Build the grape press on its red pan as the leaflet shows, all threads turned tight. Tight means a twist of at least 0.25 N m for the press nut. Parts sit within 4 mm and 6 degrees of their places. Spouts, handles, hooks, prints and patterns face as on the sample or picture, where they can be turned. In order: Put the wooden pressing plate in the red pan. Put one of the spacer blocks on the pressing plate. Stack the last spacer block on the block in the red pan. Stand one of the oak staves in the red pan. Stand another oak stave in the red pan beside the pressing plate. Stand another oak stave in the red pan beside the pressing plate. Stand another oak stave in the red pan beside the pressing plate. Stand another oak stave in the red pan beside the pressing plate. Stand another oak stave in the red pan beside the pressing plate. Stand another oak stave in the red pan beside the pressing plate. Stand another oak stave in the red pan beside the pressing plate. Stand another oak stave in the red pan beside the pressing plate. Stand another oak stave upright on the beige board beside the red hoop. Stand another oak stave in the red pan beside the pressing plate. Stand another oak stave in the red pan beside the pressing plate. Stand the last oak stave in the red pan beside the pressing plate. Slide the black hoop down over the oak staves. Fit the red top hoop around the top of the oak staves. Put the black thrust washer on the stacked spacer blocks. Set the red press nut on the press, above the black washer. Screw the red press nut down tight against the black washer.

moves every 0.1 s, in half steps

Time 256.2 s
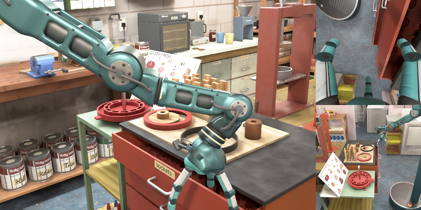C518 R530619438500600500598500522148t500416653i573542653m427542653e485538446

hold
hold
hold
hold
hold
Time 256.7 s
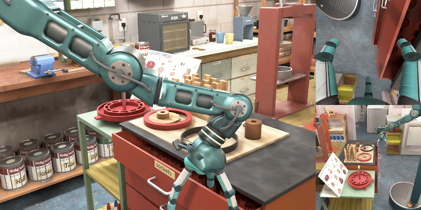C518 R530619438500600500598500522148t500416653i573542653m427542653e485537446

hold
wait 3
R500500500
R500494500e500494500
R500482500e500482500
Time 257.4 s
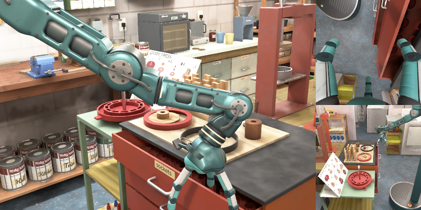C518 R530618438500600500598500522148t500416653i573542653m427542653e485537446

R500472500e500472500
R500472500e500472500
R500484500e500482500
Re500494500
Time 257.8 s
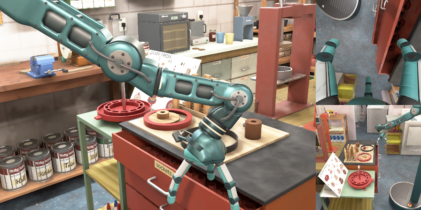C518 R530613438500600500598500522148t500416653i573542653m427542653e485532446

R500500500
hold
hold
R503498503500508497500t500504500i496498500m504498500
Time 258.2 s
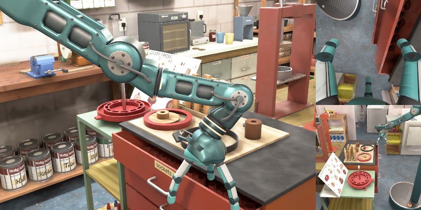C518 R530613438500600500598500522148t500416653i573542653m427542653e485532446

R508494506502520496500t500510500i491495500m508495500
R514490506503532494500t500511500i490494500m510494500
R521488505502546493500t500510500i491495500m509495500
R522486507502558493500t500507500i491495500m509495500
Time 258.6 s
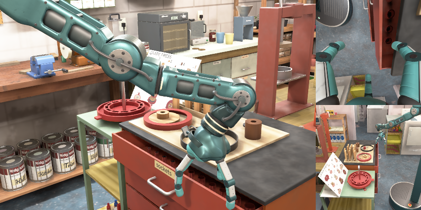C518 R533611439504600500600496499126t500428653i562536653m438536653e486531445

R522480507502568496500t500505500i491495500m509495500
R517478501503574500500t500505500i491495500m509495500
R511478498504574502500t500506500i491495500m509495500
R505480493505574506500t500508500i490494500m509495500
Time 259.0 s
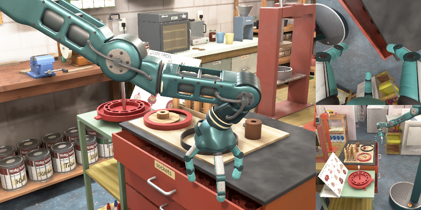C518 R537607439505600499586495449105t500436653i551529653m449530653e486530441

R498480491505574512500t500508500i490494500m510494500
R492478488505572514500t500508500i490494499m510494500
R484480488506572516500t500508500i490494494m510494495
R474480489508572520500t500508500i490494489m510494490
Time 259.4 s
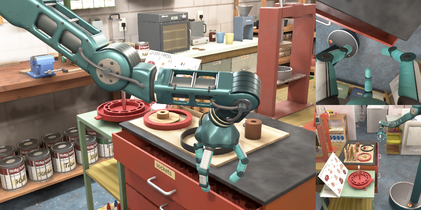C518 R534602437494600504540506409074t500447653i536521649m463521650e482534436

R465478489509572522500t500508500i489494486m510494486
R454478488509570524500t500511494i490494490m510494489
R441478489510570526500t500512489i491495494m509495493
R427476491512568527500t500511487i492495498m509495497
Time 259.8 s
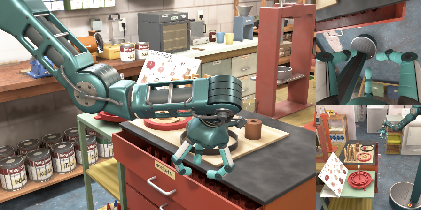C518 R523597435482597518487516402046t500462645i524514637m476514637e472544432

R412472496512568527500t500512489i490494499m509495499
R412470505512568522500t500510494i489494500m511494500
R420470513512568516500t500508498i491495500m510494500
R435470518512562510500t500505500i495497500m505497500
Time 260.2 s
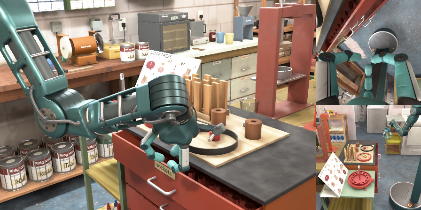C518 R506590437483592536440519422020t500474637i513507637m487507637e452557433

R452472519513552505500t500504500i497498500m504498500
R470478517510538502500t500505500m502499500
R481484512506524500500t500510500
R491492505503512500500t500503499i497499498m503498498
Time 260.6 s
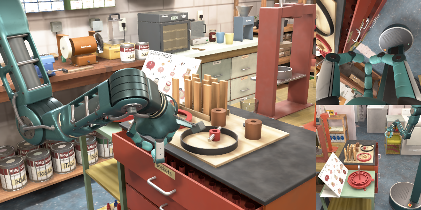C518 R500585441493589545423523441011t500482637i510506637m490506637e439563437

Rt500507495i491495493m509495493
Rt500504500i501500500m499500500
hold
Ri502501501m498501501
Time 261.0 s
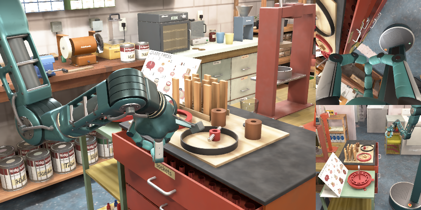C518 R500585441493589545422523442007t500486636i510506636m490506636e439563437

Rt500503497i494497496m505497496 B500500505
Rt500502500i500500501m499500501 B500500515
B500500528
R501500501 B500500538
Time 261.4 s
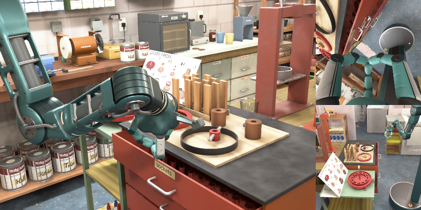C518 R500586446490589545426523437006t500488636i509505636m490506636e439563439

B500500547
R500500503 B500500556
R500500503 B500500564
B500500570
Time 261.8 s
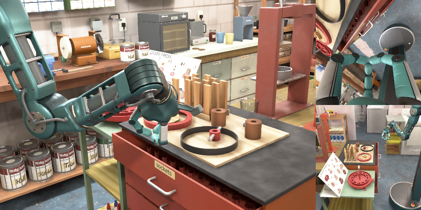C518 R499586465483589542438523425006t500488636i510506637m490506637e440563446

B500500574
B500500578
B500500580
B500500580
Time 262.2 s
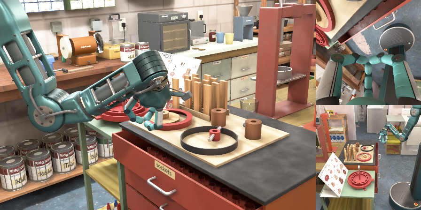C518 R492586488473589537457523413006t500488636i510506637m490506637e439563456

B500500578
B500500576
B500500571
B500500565
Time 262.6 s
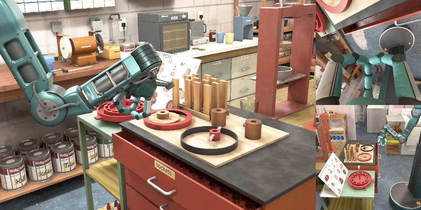C518 R482586506467589531475523406006t500488636i510506637m490506637e436563466

B500500558
B500500550
B500500540
B500500530
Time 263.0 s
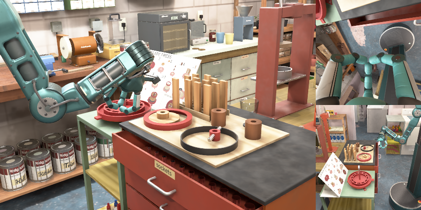C518 R471586519462589525490523403006t500488636i510506637m490506637e433563471

B500500519
R502500498 B501500508
B506500501
B518500499
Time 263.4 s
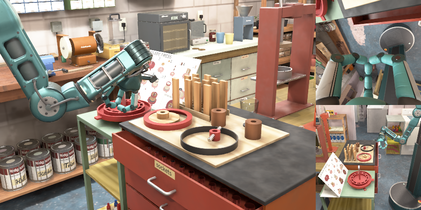C518 R470585522461589524493523403006t500488636i510506637m490506637e433563473

B532500498
B544500498
B554500498
B560500498
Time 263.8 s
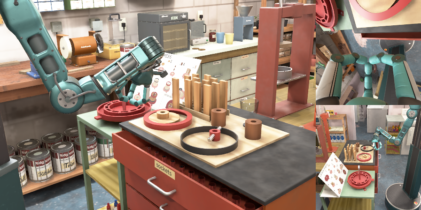C518 R480586539462589524492523403006t500488636i510506637m490506637e441563489

B562500498
B561500498
B556500498
B548500499
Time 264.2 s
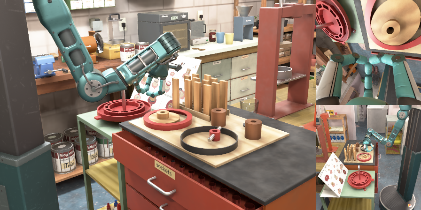C518 R493586561461589524492523403006t500488636i510506637m490506637e454563511

B537500499
B525500499
B511500499
B502500491
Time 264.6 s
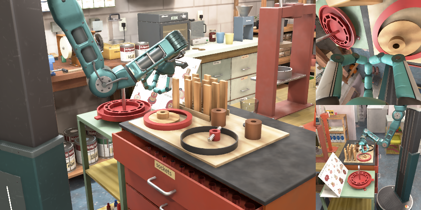C518 R498586570461589524491523403006t500488636i510506637m490506637e460563521

B499500474
B499500456
R502500498 B500500447
B500500450
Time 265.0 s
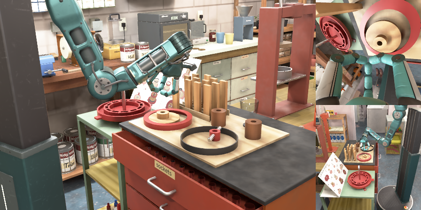C518 R506585558465589529479523405006t500488636i510506637m490506637e462563517

B500500461
B500500479
hold
R496500502
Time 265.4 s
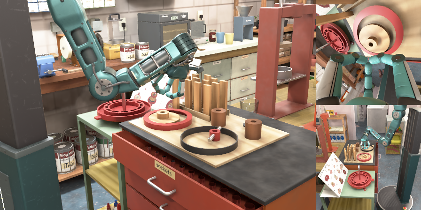C518 R510585553467589531474523406006t500488636i510506637m490506637e463563514

hold
hold
R502500500
hold
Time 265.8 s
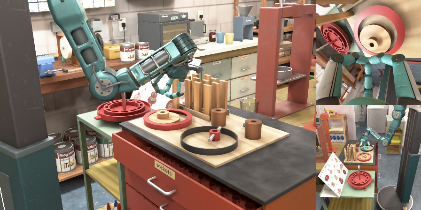C518 R510586554467589531474523406006t500488636i510506637m490506637e463563514

hold
hold
hold
hold
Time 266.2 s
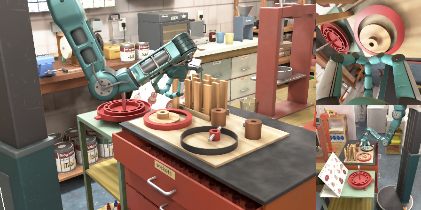C518 R510586554467589531474523406006t500488636i510506637m490506637e463563514

E488498
E461495
E427490
E399486
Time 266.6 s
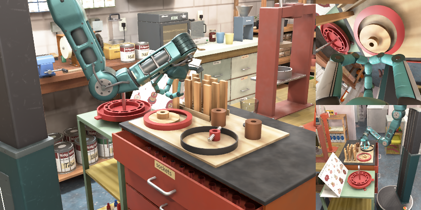C518 R510586554467589531474523406006t500488636i510506637m490506637e463563514

E387484
E394485
E420489
hold
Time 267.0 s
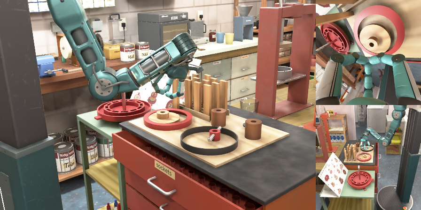C518 R510586554467589531474523406006t500488636i510506637m490506637e463563514

hold
hold
hold
hold
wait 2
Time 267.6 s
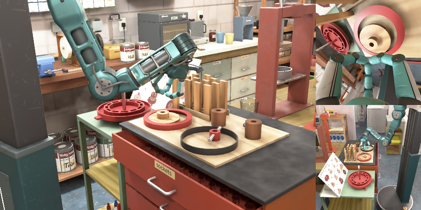C518 R510586554467589531474523406006t500488636i510506637m490506637e463563514

Rt500477510m500500505
Rm485509508
Rm484509508
Rt500494502m484509507
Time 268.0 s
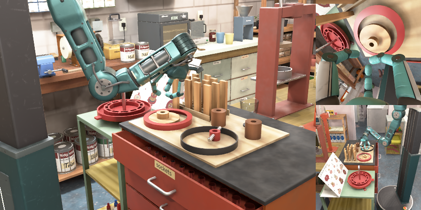C518 R510586554467589531474523406031t500466646i510506637m477513645e463563514

Rt500498501m487507505
Rm490506505
Rm492505504
Rt500501499m494504503
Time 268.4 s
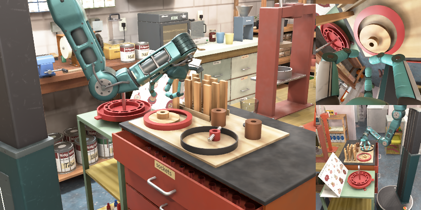C518 R510586554467589531474523406041t500465647i510506637m464521651e463563514

hold
Rt500498502
Rt500495504
Rt500494504
R500502500t500493503
R501512501t500495502
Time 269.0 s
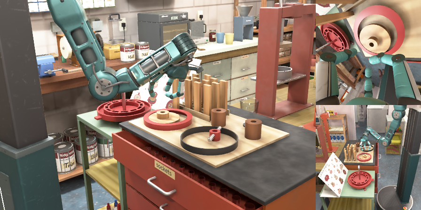C518 R510586554467589531474523406047t500460651i510506637m462522652e463563514

R500528503
R501546504500498500500
R503556506
R504550504
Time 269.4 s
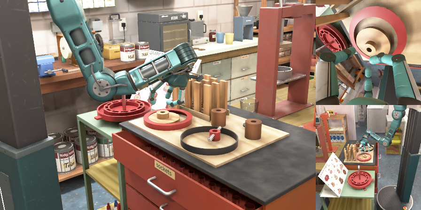C518 R510594555466589531475523406049t500456652i510506637m462522652e461564514

R503536503
R501518501
hold
hold
hold
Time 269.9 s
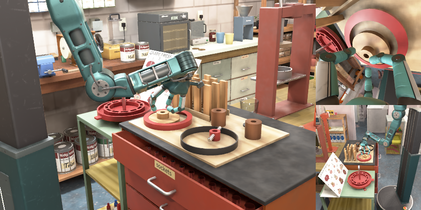C518 R510599555466589531475523406049t500456652i510506637m462522652e461564514

hold
R500514500
R500528500
R499536499
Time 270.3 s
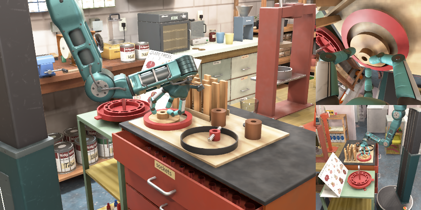C518 R510603555466589531475523406049t500456652i510506637m462522652e460564514

R500532500
R500520500
hold
hold
hold
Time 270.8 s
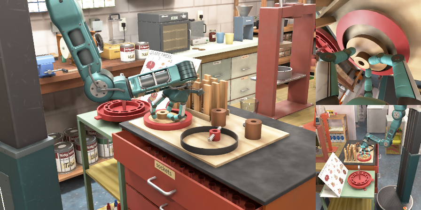C518 R510606555467589531475523406048t500456652i509505636m462522652e460564514

Rt500511501m510494502
Rt500511500m509495502
Rm510494501
Rm512493499
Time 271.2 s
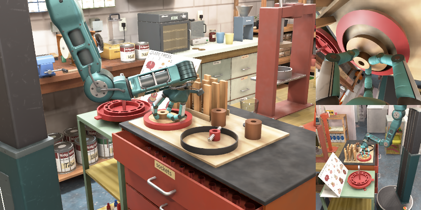C518 R510606555467589531475523406036t500465653i509505636m471517654e460564514

Rt500504500m513493499
Rt500506500m513492498
Rt500508499m513493497
Rt500509498
Rt500510497
Rt500511495
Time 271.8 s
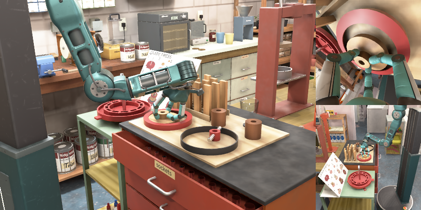C518 R510606555466589531475523406034t500466653i509505637m473516655e460564514

hold
hold
R508504500t500501500
R514504501t500502500
R520504501t500504500
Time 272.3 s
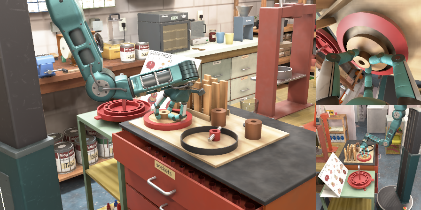C518 R511606555466589531475523406035t500465653i509505636m473516655e461564514

R520504501t500506499
R516504499t500508499
R508504500t500509498
hold
hold
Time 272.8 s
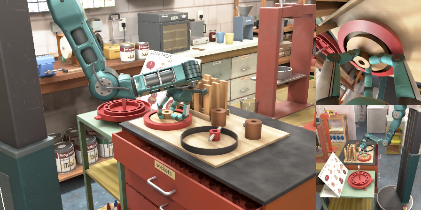C518 R514606555466589531475523406034t500466653i510506637m473516655e464563514

R500486500
R500466500
R501440504500496500500t500502498
R495422513500492500500t500503497
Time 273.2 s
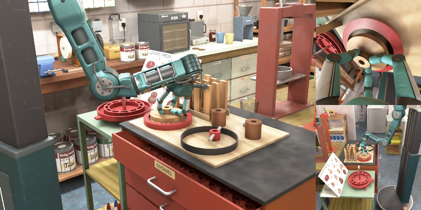C518 R514600555466589530476523406034t500465653i510506637m474515655e464563514

R475430541499490499500t500505496
R456448570499486499500t500509496
R446460587500486500500t500513497
R446464589501486501500t500516498
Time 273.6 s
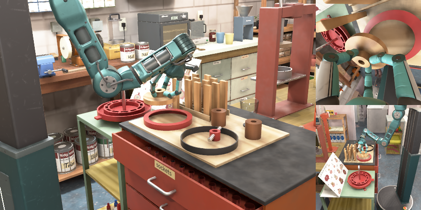C518 R506587568465590526485522404034t500464651i510506637m475514655e464563519

R446464587501486501500
R448464585500486500500t500501501
R448464585500488500500
R446464587501488501500t500499500
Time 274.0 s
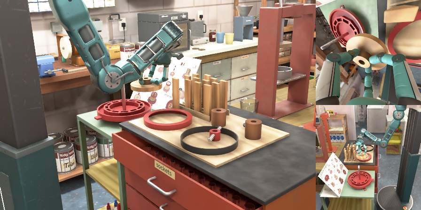C518 R495580586462590522495521402035t500464654i510506637m475515655e464561528

R446464587501486501500t500504498
R448464588501486501500t500509497
R446466587501486501500t500514495
R446466587501486501500
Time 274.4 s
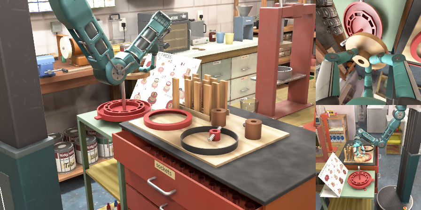C518 R483572605459590518505521402034t500463653i510506637m476514655e465558539

R446464587501488501500t500505499
R448466585501488501500t500507500m511494496
R454488574503486500500t500509500m510494496
R463510561503486500500t500513499
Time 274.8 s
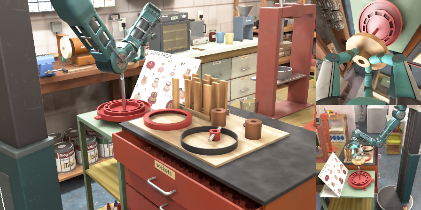C518 R472567623457589513515522403034t500464654i510506637m475514655e465552552

R481528533501492501500t500515497
R495534510501496501500t500516495
R500524497
hold
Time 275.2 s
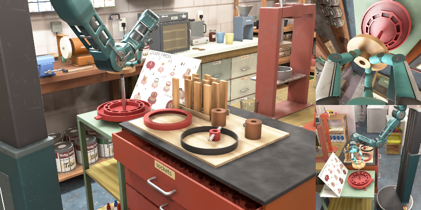C518 R469573628456589512519522404034t500469653i510506637m471517656e464552553

hold
hold
hold
R501502499
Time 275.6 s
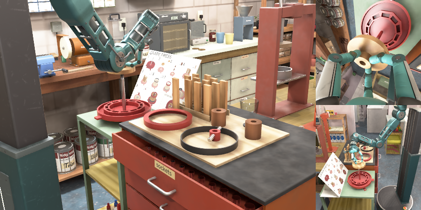C518 R469573628456589512519522404033t500470653i510506637m471517656e464552553

R503506497
R503508497500500497500
R501510499
R500510500500500497500
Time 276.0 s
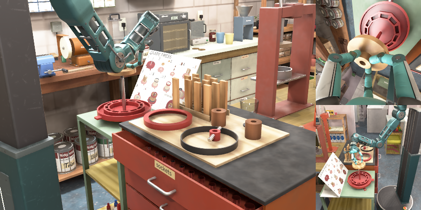C518 R469574627457590512519522404033t500470653i510506637m471517656e464552553

R500510500
R500510500
R500510500
R500508500
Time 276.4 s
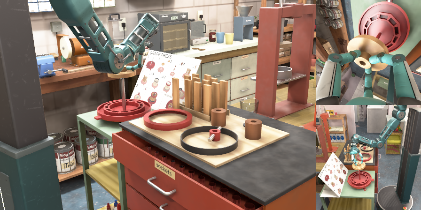C518 R469577627458590512519522404033t500470653i510506637m471517656e463553552

hold
hold
hold
R500514500
